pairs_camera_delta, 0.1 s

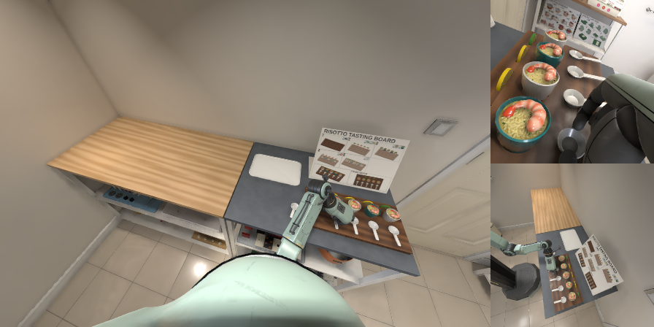R 440 256 800, 14 55 82, 85 36 -38, 19, tips 23 30 129, 23 81 131, 8 54 76, -13 51 68. Base. Camera 787, 0 -68 -73

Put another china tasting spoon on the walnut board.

position x=+0 y=+1 z=+1 grip=-15 thumb thumb_x=+0 thumb_y=+7 thumb_z=-2 index index_x=+2 index_y=-8 index_z=-3 middle middle_x=+0 middle_y=+0 middle_z=+0 ring ring_x=+0 ring_y=+0 ring_z=+0 | base forward=+0 left=+0 turn_left=+0.0
